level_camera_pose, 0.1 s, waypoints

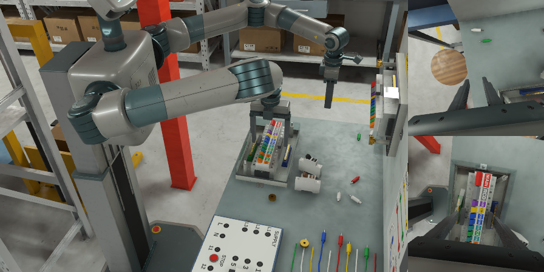R 156 903 1129, 0 100 0, 95 0 -32, 104. L 404 865 1295, 0 100 0, -33 0 -94, 39. Base. Camera 977, -6 61 79, 100 9 0
R539726532500600500595500468104 L601716574500600500467500406039 B500500500

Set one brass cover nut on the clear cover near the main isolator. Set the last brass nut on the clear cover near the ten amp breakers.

R539722532499600500594501467104 L599716571500600500467500406039
